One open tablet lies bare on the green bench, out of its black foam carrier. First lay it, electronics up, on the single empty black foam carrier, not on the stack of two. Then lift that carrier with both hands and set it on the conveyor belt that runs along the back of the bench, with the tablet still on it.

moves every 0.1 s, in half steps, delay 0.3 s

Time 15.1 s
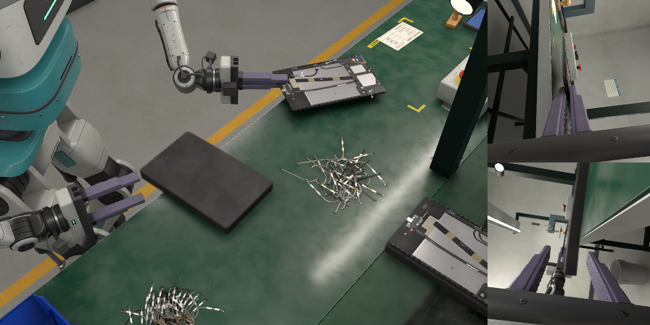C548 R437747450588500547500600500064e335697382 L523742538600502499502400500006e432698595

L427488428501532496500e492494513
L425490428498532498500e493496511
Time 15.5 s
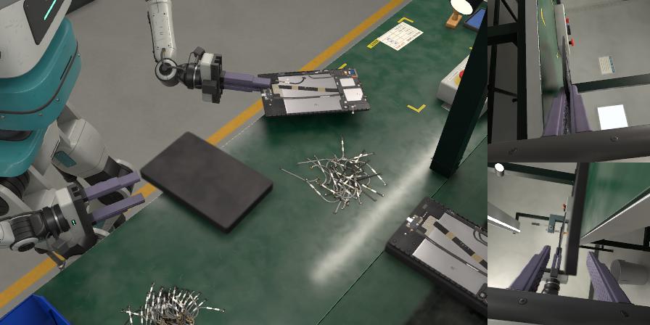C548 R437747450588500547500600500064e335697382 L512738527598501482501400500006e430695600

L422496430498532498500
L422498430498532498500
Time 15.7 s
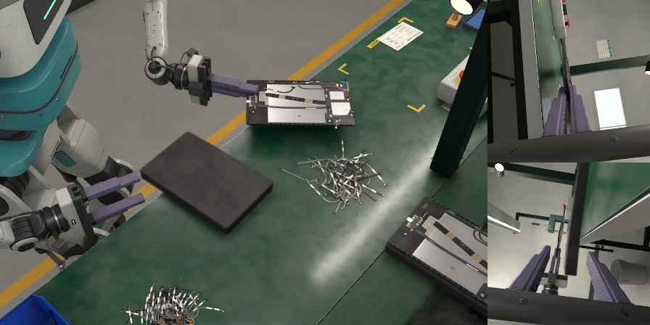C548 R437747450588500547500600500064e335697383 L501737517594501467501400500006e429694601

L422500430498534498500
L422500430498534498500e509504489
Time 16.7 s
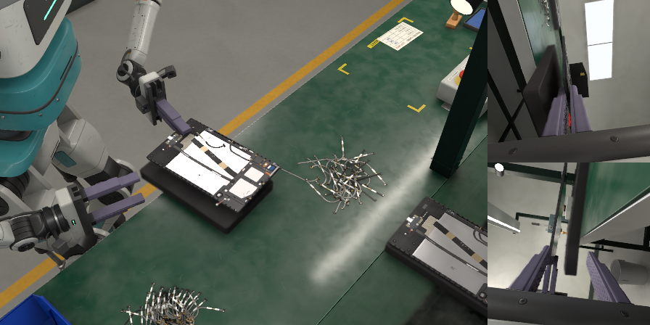C548 R437747450588500547500600500064e335697382 L462737483560501420500400500006e431695598

hold
L500498500496500498500
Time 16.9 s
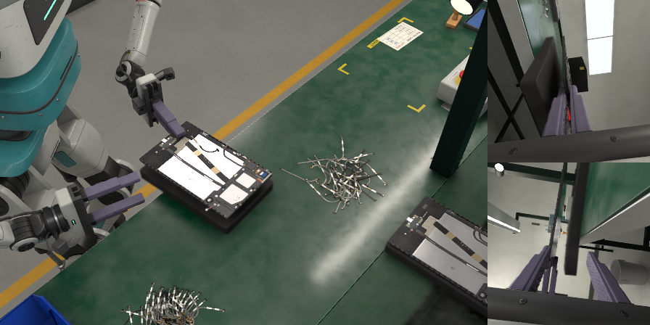C548 R437747450588500547500600500064e335697382 L459737480556501417501400499006e432695598

hold
L500504500
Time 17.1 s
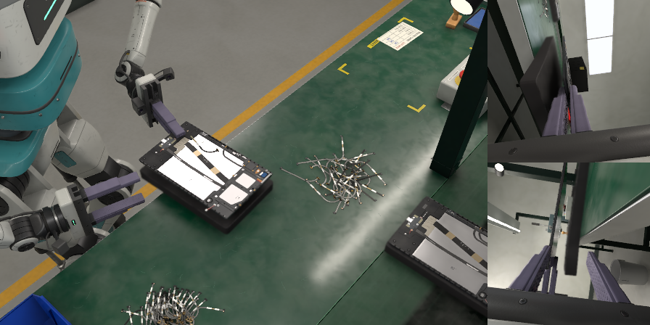C548 R437747450588500547500600500064e335697382 L459737480556501417500400499006e432695597

L500512500498500498508
L500520500
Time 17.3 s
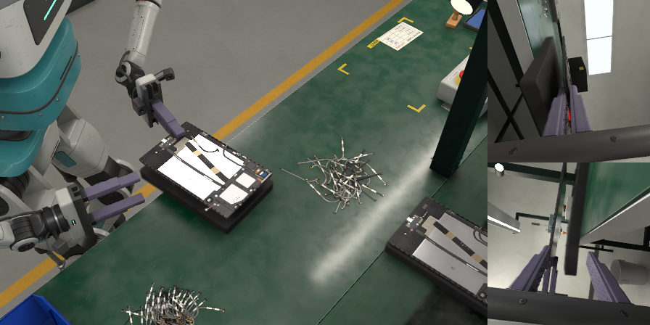C548 R437747450588500547500600500064e335697382 L459737480556500417500400500006e432695597

L500522500502500502510
L500512500505500505500
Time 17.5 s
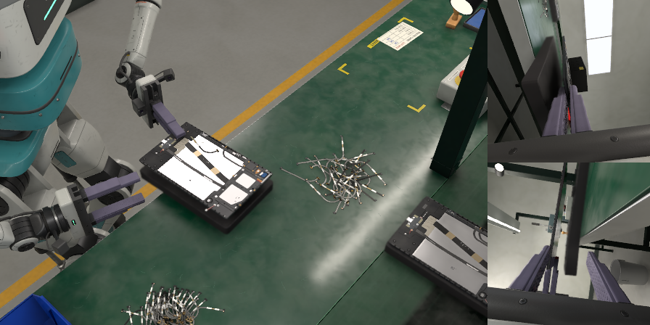C548 R437747450588500547500600500064e335697382 L459738480556500417500400500006e432696597

L502500500509498507512e507486505
L504492497517498512500
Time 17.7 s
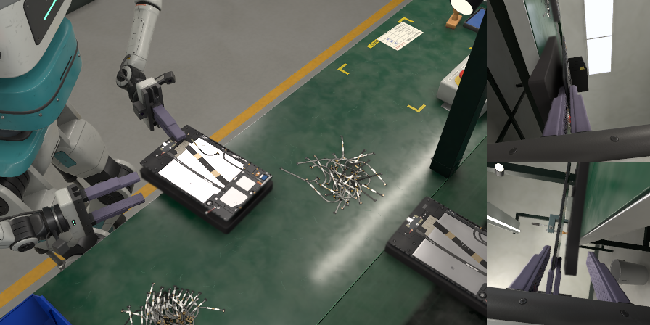C548 R437747450588500547500600500064e335697382 L459740480556500417500400500006e431697596

L505490495524500517508
L502490496528500520500
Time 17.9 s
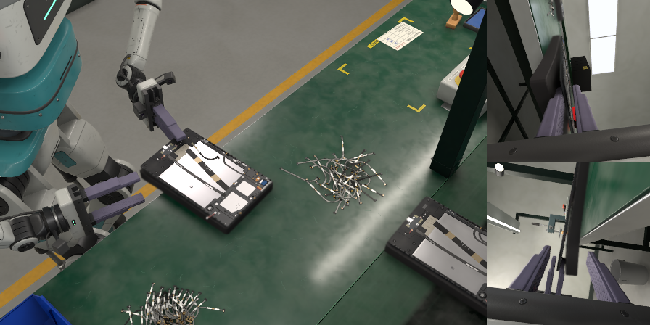C548 R437747450588500547500600500064e335697382 L459742480556504418502400497026e431697596

L500490498528500518508
L493492507521500513500
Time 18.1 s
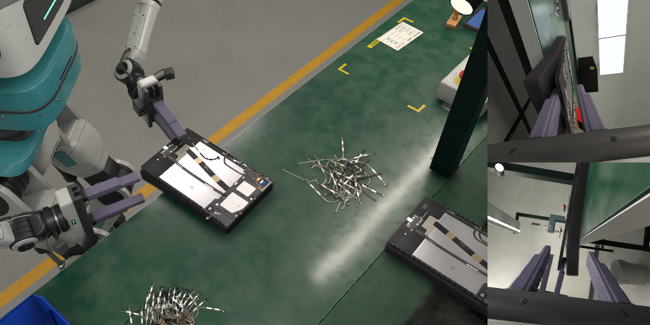C548 R437747450588500547500600500064e335697382 L459741480557513419508401490036e433694597

L486496518511500507503
L483498526
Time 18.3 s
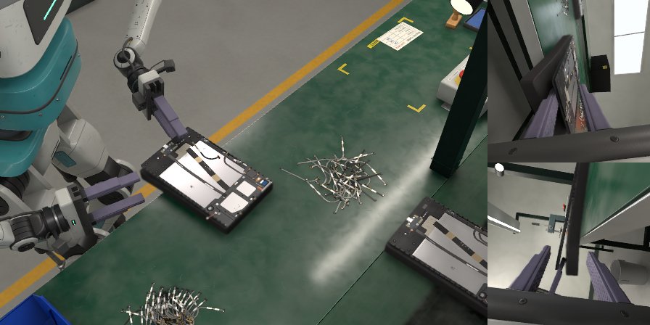C548 R437747450588500547500600500064e335697382 L459740479556522420513403482037e435690599

L482498528500498500504
L478502531496496498500e477504523
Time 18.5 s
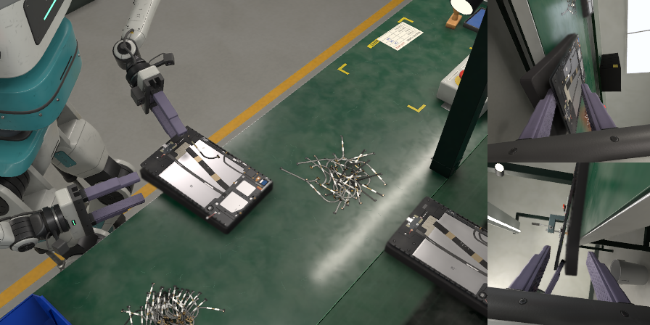C548 R437747450588500547500600500064e335697382 L458739480554533422518406473048e437686599

L480508534493496495508
L485516534487494490500
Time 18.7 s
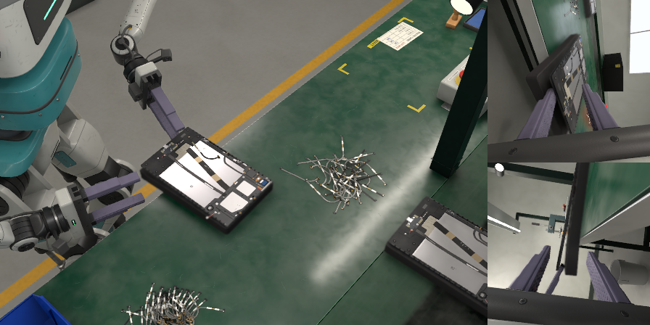C548 R437747450588500547500600500064e335697382 L457738483554534423519406472048e436684601

L493524535480492485504
L499528536474492481500
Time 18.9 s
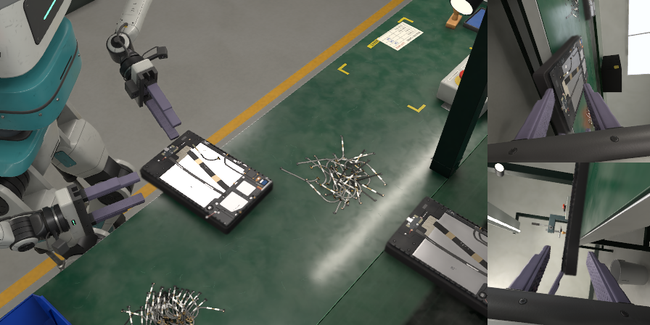C548 R437747450588500547500600500064e335697382 L454739487556532423518405474060e434685604

L501530536475492479500
L500524528478494481500
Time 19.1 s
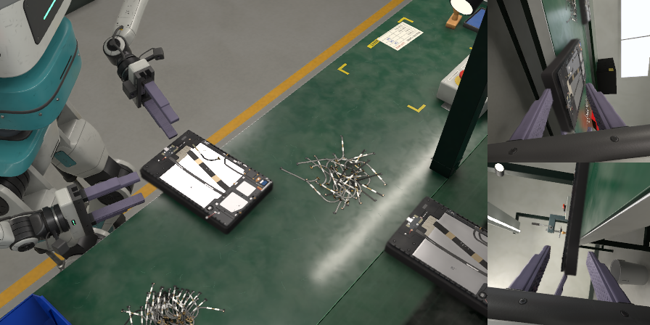C548 R437747450588500547500600500064e335697383 L453740490558527423516404478060e430687606

L499516520484496486500
L501508510491498493500
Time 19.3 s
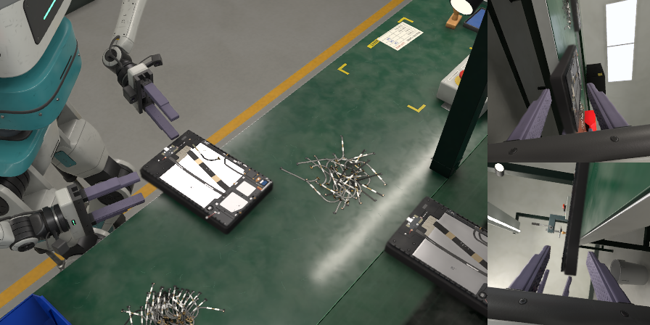C548 R437747450588500547500600500064e335697383 L453744495563513423508401490064e425692607

hold
hold
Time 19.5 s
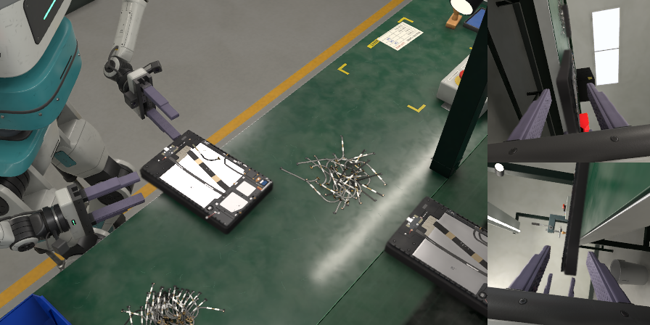C548 R437747450588500547500600500064e335697383 L453747498565503424502400498064e423696606

R509500507500502500500 L505500495
R518500514500502500492 L509500489500500500492
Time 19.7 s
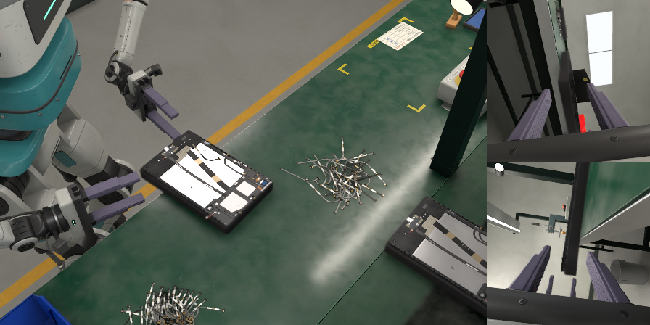C548 R437747450588500547500600500064e335697383 L453747499565499424500400501064e422698605

R529500522500504500500 L514500484
R537500527500506500500 L519500480
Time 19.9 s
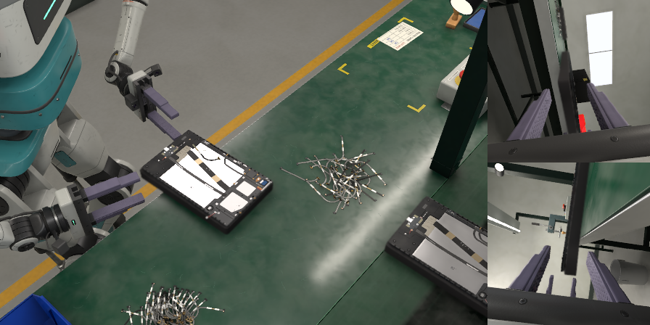C548 R437747450588500547500600500064e335697383 L453747498565500424500400500064e422698605

R538500531500506500500 L519500478e516502484
R540500531500504500492 L519500478502500500492e516502482
